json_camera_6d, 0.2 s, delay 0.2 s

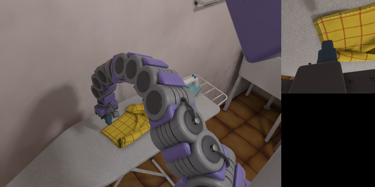R -153 134 1038, -1 73 68, 70 -48 52, 0. Base. Camera 1782, 1 -73 -68
{"arm": {"position": [-0.153, 0.134, 1.038], "rotation": [-0.710, -0.482, 0.514, 0.704, -0.479, 0.524], "gripper": 0.000}, "base": [0.000, 0.000, 0.000]}

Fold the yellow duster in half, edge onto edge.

{"arm": {"position": [-0.163, 0.175, 1.084], "rotation": [-0.711, -0.489, 0.506, 0.704, -0.482, 0.522], "gripper": 0.000}, "base": [0.000, 0.000, 0.000]}
